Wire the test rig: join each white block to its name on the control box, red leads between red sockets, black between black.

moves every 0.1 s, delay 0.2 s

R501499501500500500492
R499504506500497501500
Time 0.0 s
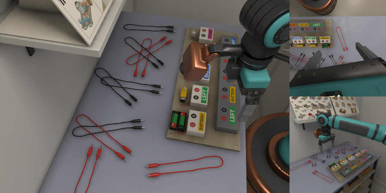C551 R556631353500600500501500400110

R495511515500493502482
R490523529499486504500
R484534543499479505483
R479543554499474506500
R476547560498471507482
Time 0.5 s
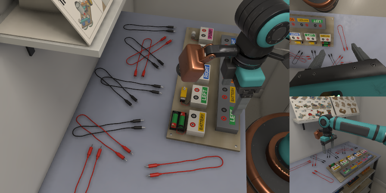C551 R553637361497600499514500401067

R475547563497469508500
R475547565496468509482
R474546566496468509500
R474545566495468508489
R473542567494468508500
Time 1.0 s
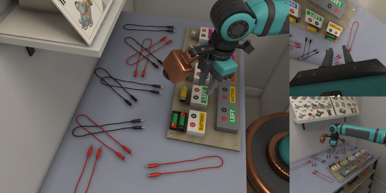C551 R544655383489599492551499414031

R473540568493467507500
R472537570492467507500
R472536570491467507500
R472533572490467506500
R472529572489466505500
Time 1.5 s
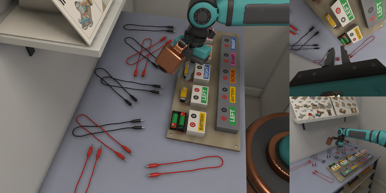C551 R533672411486596476584499446019

R471526573488466504500
R470523574487465503500
R471522574486465501500
R471522574486465499500
R473524570485466498500
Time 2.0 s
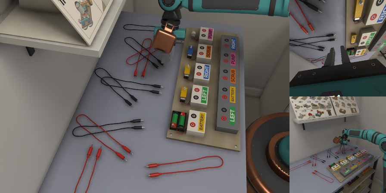C551 R521684442496589455600500492019

R476528564485467496500
R484531545486473496500
R493532521489481496500
R501526501493490497500
R504516494
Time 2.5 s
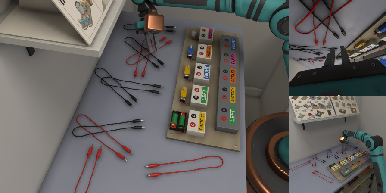C551 R510697469524577441592501539019

R503507495499499498500
R501502498
hold
R500499499500500500500
hold
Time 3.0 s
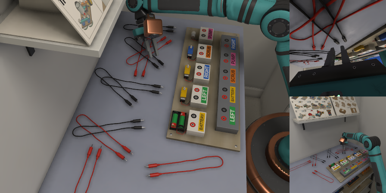C551 R511702467528574439591500542019

hold
hold
hold
R502497499
hold
R502497498
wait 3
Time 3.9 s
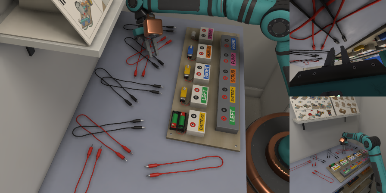C551 R511701467528574439591500542019

R501499499
R503504495
R504510490500499501500
R505515487
R505516488500498501500
R504516492
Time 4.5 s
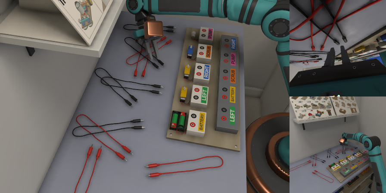C551 R512704465528574439590500543019

R503513495
R502509497
hold
hold
hold
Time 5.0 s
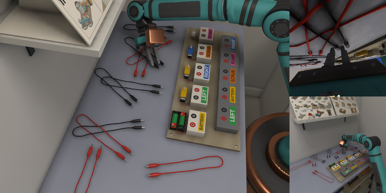C551 R513710463529574440590501544019

hold
R501498500500500500481
hold
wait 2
R502492499502502500500
R504481500506505501500
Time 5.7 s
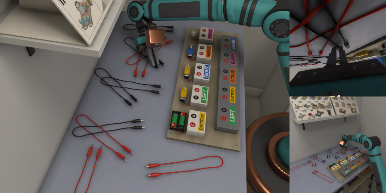C551 R513710463529574440590501544011

R510469503512511504500
R519460507520519507500
R528459510527527508500
R535463513532533507500
R538470515535536505500
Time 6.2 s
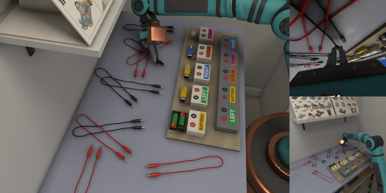C551 R515702464521581445594499534010

R540475516536537502500
R541478517536537498500
R542481516536537494500
R543483517535537489500
R544484516533538486500
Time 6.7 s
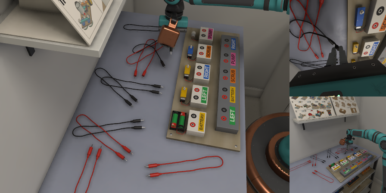C551 R532689471499600491598499479010

R544484516531538482500
R545485516529538479500
R545488516527538475500
R545491515524537472500
R540500513519533474500
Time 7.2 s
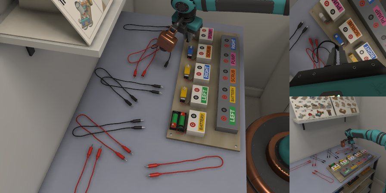C551 R550683477527592528572499431010

R532513509514526479500
R521524505508517486500
R512526502504509492500
R505520500
R502513499
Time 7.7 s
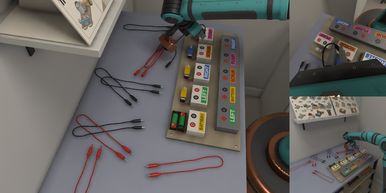C551 R564687482564572528540500409010

hold
hold
hold
hold
hold
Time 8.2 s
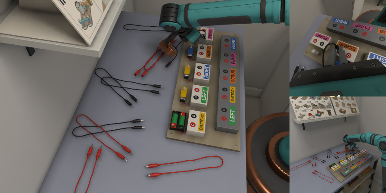C551 R564692482565570528539500408010

hold
hold
R501500500500500499500
R500502500501500498500
R499504500501500497500
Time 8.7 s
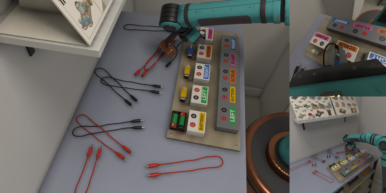C551 R564692482566570528539500408010

R499505499501500497500
R500505499
R501505499
R501505499
R501506499
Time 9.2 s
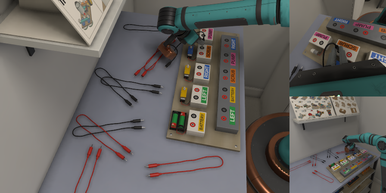C551 R564694482568568528539500408010

R501506499
R501507500500500501500
R502507500
R502508500500500502500
R502509500
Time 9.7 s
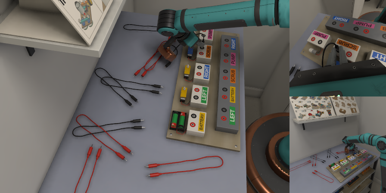C551 R564696482568568528539499408010

R502510500
R502511501
R502509501
hold
hold
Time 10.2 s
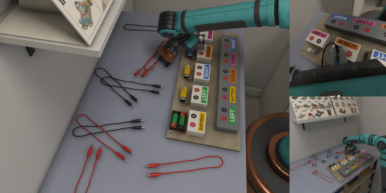C551 R564698482567568528539500408011

R501504501
R500500501500499499511
R500499501
hold
R502498499501500499500
R501497498
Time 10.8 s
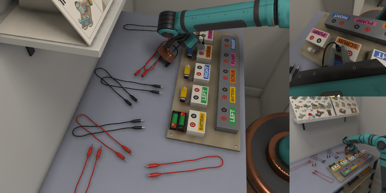C551 R563698482567568528539500408022

R493490495
R485480493500501500500
R480463491499505503500
R480451493498511507500
R482450497497522514500
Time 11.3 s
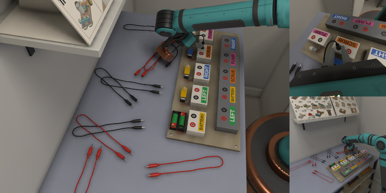C551 R559693480568569527538500407022

R483459502496532520500
R482473505497540524500
R481483507499543526500
R481489507503544526500
R481492507506544526500
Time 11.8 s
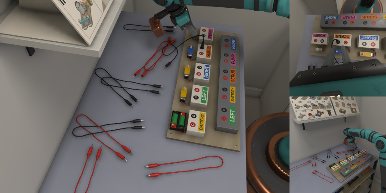C551 R552679481555584502501501400022

R481495508510545525500
R480496508513545524500
R480498509516545522500
R481498509518544520500
R481500510521544517500
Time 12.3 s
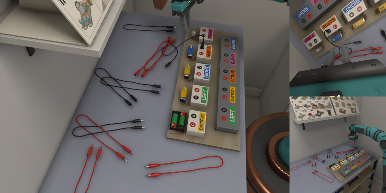C551 R543677485514599490436502423022

R481500510523544514500
R481501510525544511500
R482501510526544509500
R482502511527543505500
R482504511527544502500
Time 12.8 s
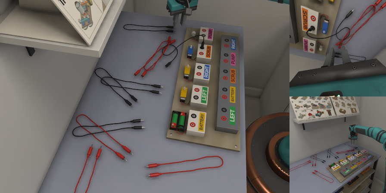C551 R535677490498598520403502478022

R483506511527544498500
R484507511527544495500
R485511511526544491500
R486518511524543489500
R490535511519537489500
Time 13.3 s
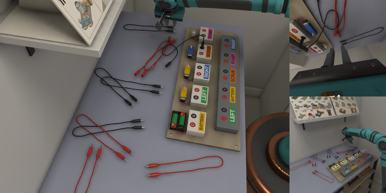C551 R529679494519586548406502534022

R495549510514528490500
R501552508508517493500
R504545506504509496500
R505529503
R504515502
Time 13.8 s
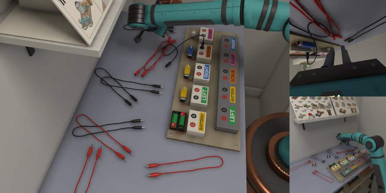C551 R525697499552569550430501572022

hold
R501501500
hold
hold
hold
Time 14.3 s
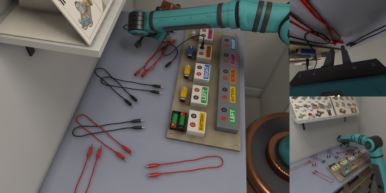C551 R526702500553569550431501572022

R508492499502501499500
R514488499504502497500
R516491500504502497500
R513499501503502498500
R508504501
R504504501
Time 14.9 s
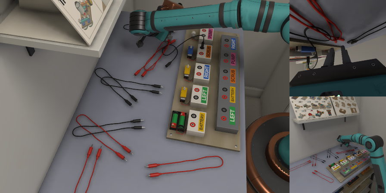C551 R530700500555566551432500574022

hold
hold
hold
hold
R505504502500501500500
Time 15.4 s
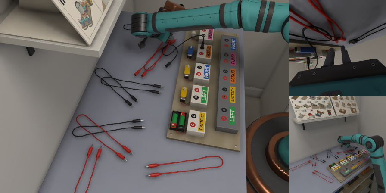C551 R531701500556565551433500574022

R509511505
R511516507500502500500
R510518506
R507517504
R505514502
R503509501
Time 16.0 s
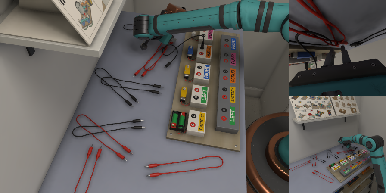C551 R534707503557565550434500575022

hold
hold
hold
hold
hold
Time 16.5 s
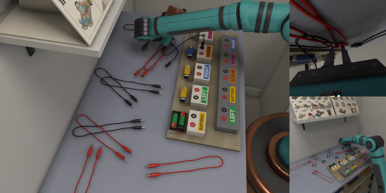C551 R534708503557564551434498575022

R505501503
R508496505497500500497
R511499508
R512504508
R506506503
R500506497
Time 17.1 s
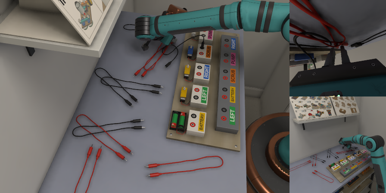C551 R536708504557565550434499575019

R494503493
R493501492
R494499493
hold
hold
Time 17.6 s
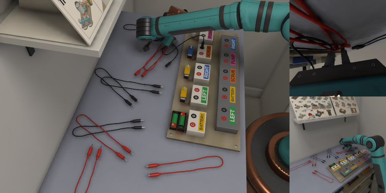C551 R536710504557566550434500575019

hold
hold
R501498500500500500481
hold
hold
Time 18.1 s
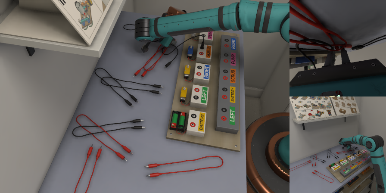C551 R535710503557566550434500575019

hold
R501491499
R502479499499499501500
R503460500497498504500
R506442501494497507500
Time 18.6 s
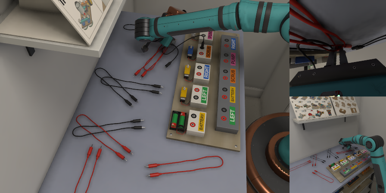C551 R535710503557566550434500575011

R511431502489494512500
R517428504483490517500
R524436507476485522500
R531448509470482525500
R534464510466481526500
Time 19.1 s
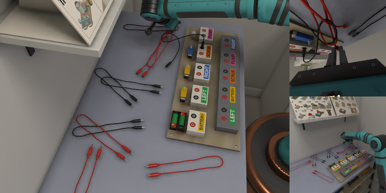C551 R539686504543580543428501570011

R535477509464480526500
R536487509462480524500
R537493509461479521500
R537498509459479519500
R537502509458479516500
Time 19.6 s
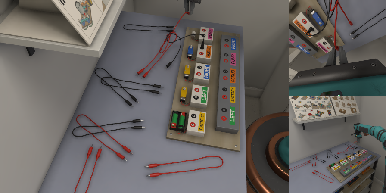C551 R553674508503600503412501547011

R537509509458480513500
R537518509459481510500
R531529507467484507500
R521539504478490504500
R511539501489495501500
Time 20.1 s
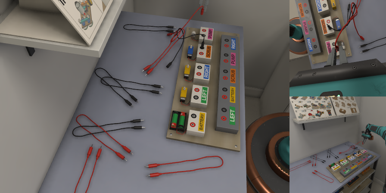C551 R566676512489587451402500521011

R505533499496498500500
R502522499
R501513499
R500506499
hold
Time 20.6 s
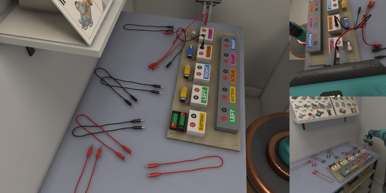C551 R571691513492575434401500512011

hold
hold
hold
hold
hold
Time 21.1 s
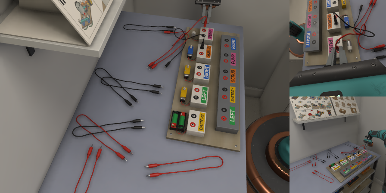C551 R571693513492575434401500512011

hold
hold
hold
hold
hold
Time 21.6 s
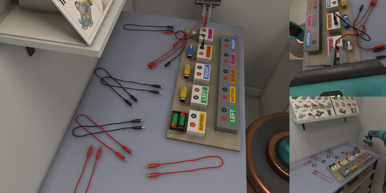C551 R571693513492575434401500512011

R502500499
R502502499499500500500
R502504498
R501505498
R501505498499500500500
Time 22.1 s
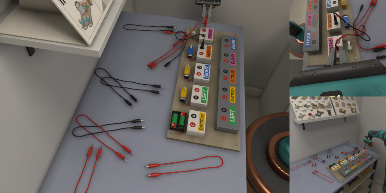C551 R571693513492575434401500512011

R501505499
R501506499500500500500
R501506499
R501506499
R501507499501500500500
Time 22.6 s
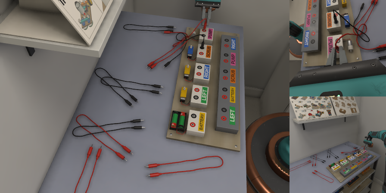C551 R571696513492574433401500512011

R501507499
R501508498
R501509498
R501511498502500500500
R501510498
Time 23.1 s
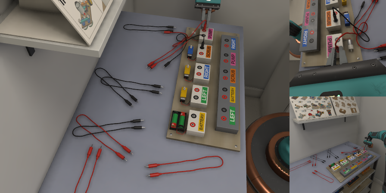C551 R571698513492574433401500512011

hold
hold
hold
hold
R500504498501500499500
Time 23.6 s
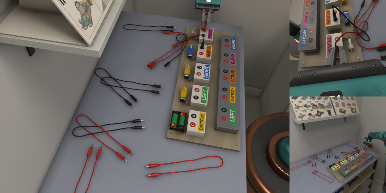C551 R571699513491574433401500513011

R501500499500500499511
R501499499
hold
hold
R501496500
R501489507
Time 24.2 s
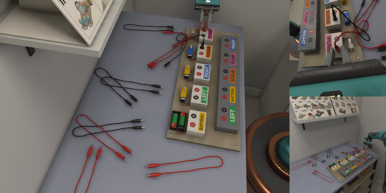C551 R571699513492573433401501513022

R502479514500499500497
R502463518502498500500
R499450517504495500495
R491441511509487500500
R482441505514478500500
